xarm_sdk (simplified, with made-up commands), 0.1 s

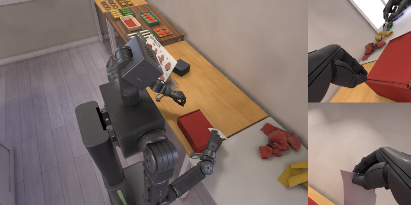R 462 -105 1000, 68 63 -37, 35 16 92, 0, tips 13 36 104, 20 45 105, 6 44 106, -9 36 47, -18 35 43. L 426 157 977, 38 -37 -85, -61 59 -53, 0, tips 12 -35 104, 18 -42 106, 4 -41 105, -10 -42 102, -23 -44 92. Base. Camera -66 -435 1884, 28 58 -77, 90 -43 1
right.set_servo_cartesian([462.3, -105.2, 1000.2, 111.9, -6.3, 130.0])
right.set_gripper_position(0)
right.move_thumb(12.5, 36.0, 104.2)
right.move_index(20.4, 45.1, 104.9)
right.move_middle(5.9, 44.2, 105.7)
right.move_ring(-8.7, 36.0, 47.1)
right.move_little(-18.2, 34.9, 42.8)
left.set_servo_cartesian([426.1, 156.7, 976.6, -147.7, -0.1, -134.0])
left.set_gripper_position(0)
left.move_thumb(12.2, -34.7, 104.1)
left.move_index(17.8, -42.3, 105.6)
left.move_middle(3.7, -40.7, 105.2)
left.move_ring(-10.1, -41.9, 101.9)
left.move_little(-23.2, -44.2, 92.0)
base.move(0.0, 0.0, 0.0)

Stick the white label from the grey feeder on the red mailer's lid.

right.set_servo_cartesian([450.3, -44.4, 992.8, 111.6, -9.5, 132.6])
right.set_gripper_position(2)
right.move_thumb(12.8, 46.5, 100.2)
right.move_index(18.8, 39.7, 103.5)
right.move_middle(4.4, 37.8, 101.9)
right.move_ring(-9.0, 35.4, 46.9)
right.move_little(-17.9, 34.9, 42.7)
left.set_servo_cartesian([447.5, 151.4, 976.0, -146.6, -0.1, -135.5])
left.move_thumb(12.5, -37.9, 102.9)
left.move_index(17.3, -39.4, 104.6)
left.move_middle(3.0, -40.1, 104.2)
left.move_ring(-10.1, -42.4, 101.9)
left.move_little(-23.1, -44.2, 92.0)
base.move(-0.1, 0.0, 0.0)
